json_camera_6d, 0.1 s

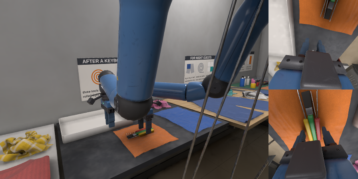R 56 213 769, 4 98 19, -51 -15 85, 60. L -119 166 702, 4 98 20, 51 15 -85, 30. Base. Camera 388, -4 -98 -20
{"right": {"position": [0.056, 0.213, 0.769], "rotation": [-0.860, 0.131, -0.493, -0.509, -0.148, 0.848], "gripper": 0.060}, "left": {"position": [-0.119, 0.166, 0.702], "rotation": [0.858, -0.133, 0.497, 0.513, 0.151, -0.845], "gripper": 0.030}, "base": [0.000, 0.000, 0.000]}

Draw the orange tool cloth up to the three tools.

{"right": {"position": [0.056, 0.200, 0.770], "rotation": [-0.860, 0.131, -0.494, -0.509, -0.148, 0.848], "gripper": 0.060}, "left": {"position": [-0.118, 0.166, 0.705], "rotation": [0.858, -0.134, 0.497, 0.513, 0.152, -0.845], "gripper": 0.030}, "base": [0.000, 0.000, 0.000]}
